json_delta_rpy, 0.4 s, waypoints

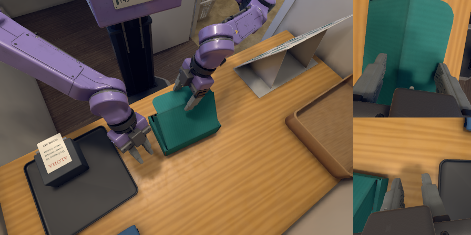R 601 -206 165, 48 11 -87, 32 -95 6, 28. L 494 -20 196, 0 -31 -95, -100 1 0, 70. Base. Camera 748 -216 713, -35 25 -90, 46 89 7

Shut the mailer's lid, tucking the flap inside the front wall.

{"right": {"position": {"x": 48.7, "y": 54.5, "z": -35.6}, "rotation": {"roll": -1.0, "pitch": 5.7, "yaw": 31.2}}, "left": {"position": {"x": -0.1, "y": -0.3, "z": -1.2}}}
